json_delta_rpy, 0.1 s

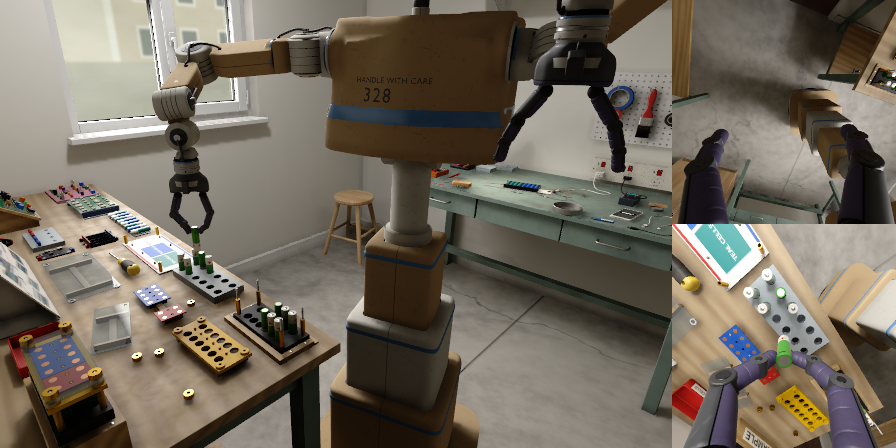R 283 -478 970, 1 0 -100, -51 86 0, 12, tips 0 -14 145, 0 14 146. L 361 303 1243, 0 0 -100, 0 -100 0, 126, tips 0 75 146, 0 -74 147. Base. Camera 1022 275 1371, -84 -40 -36, -43 90 0

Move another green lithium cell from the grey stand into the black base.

{"right": {"position": {"x": 6.1, "y": 22.9, "z": 0.4}, "rotation": {"roll": -0.1, "pitch": -0.2, "yaw": 3.4}, "grip": 0.00}, "left": {"position": {"x": 0.7, "y": 0.2, "z": -0.3}}}
